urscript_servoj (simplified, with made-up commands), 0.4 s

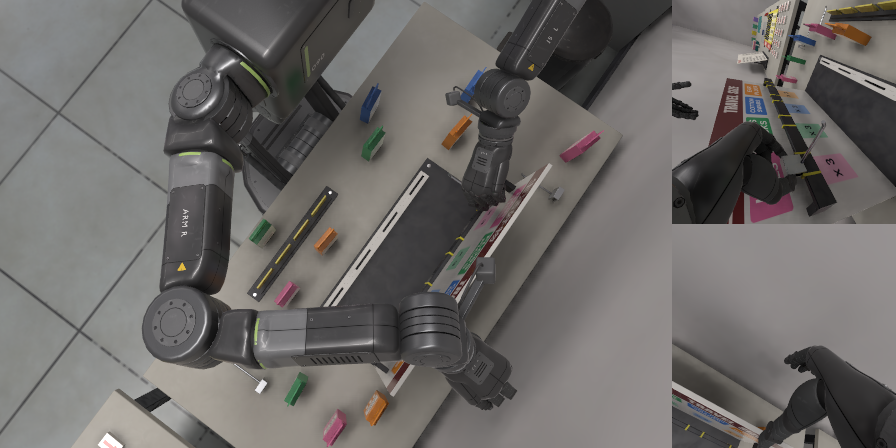R joints 112 55 -93 94 -100 76 -139, 540 -290 471, 0 0 -100, 100 0 0, 96, tips 15 -12 123, 21 106 124, 4 106 125, -13 107 122, -28 104 102. L joints 99 30 -117 115 34 -31 19, 457 -8 262, 60 -1 -80, 0 100 -2, 11, tips 15 -29 124, 15 -66 125, 6 -45 63, -10 -43 56, -22 -42 51. Torso joints 392. Base. Camera 325 -340 1302, -8 11 -99, 81 59 0
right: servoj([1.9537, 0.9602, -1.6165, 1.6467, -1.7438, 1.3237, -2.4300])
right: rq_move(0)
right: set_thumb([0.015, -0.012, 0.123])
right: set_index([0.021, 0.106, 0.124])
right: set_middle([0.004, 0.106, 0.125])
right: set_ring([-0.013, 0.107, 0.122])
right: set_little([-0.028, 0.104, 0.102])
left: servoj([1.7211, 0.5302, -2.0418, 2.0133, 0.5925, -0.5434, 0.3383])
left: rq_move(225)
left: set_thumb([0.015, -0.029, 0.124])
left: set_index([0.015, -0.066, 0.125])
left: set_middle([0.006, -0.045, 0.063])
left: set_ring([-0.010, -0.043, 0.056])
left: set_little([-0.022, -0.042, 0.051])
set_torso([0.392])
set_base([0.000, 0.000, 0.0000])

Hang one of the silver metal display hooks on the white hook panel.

left: servoj([1.6841, 0.5268, -2.0353, 2.0008, 0.5592, -0.5480, 0.3429])
left: rq_move(255)
left: set_thumb([0.015, -0.043, 0.120])
left: set_index([0.017, -0.052, 0.121])
left: set_middle([0.006, -0.044, 0.063])
left: set_ring([-0.011, -0.043, 0.056])
left: set_little([-0.021, -0.041, 0.051])
